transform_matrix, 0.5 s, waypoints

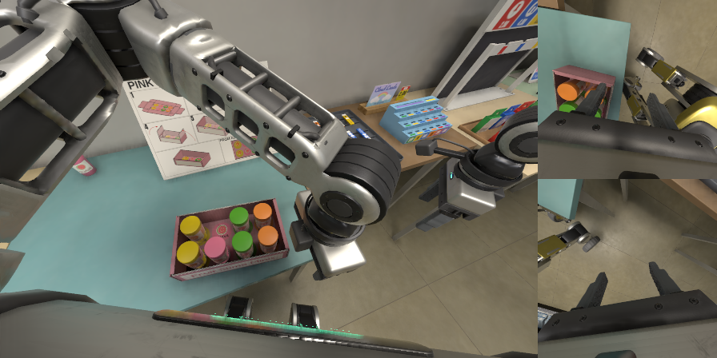R 338 -318 127, 0 0 -100, 90 -43 0, 73. L 220 -59 146, 0 0 -100, -94 -34 0, 72. Base. Head 6 52. Camera 114 7 483, 61 6 -79, 10 -99 0
right matrix: 0.428 0.904 0.003 0.338 0.904 -0.428 0.001 -0.318 0.002 0.003 -1.000 0.127; gripper: 0.073
left matrix: 0.339 -0.941 0.003 0.220 -0.941 -0.339 0.001 -0.059 0.000 -0.003 -1.000 0.146; gripper: 0.072
base: 0.000 0.000 0.000
head: 0.103 0.909

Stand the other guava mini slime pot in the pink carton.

right matrix: 0.428 0.904 0.002 0.339 0.904 -0.428 0.000 -0.318 0.000 0.002 -1.000 0.128
left matrix: 0.340 -0.940 0.003 0.220 -0.940 -0.340 -0.001 -0.058 0.001 -0.002 -1.000 0.146
base: 0.000 0.000 0.003
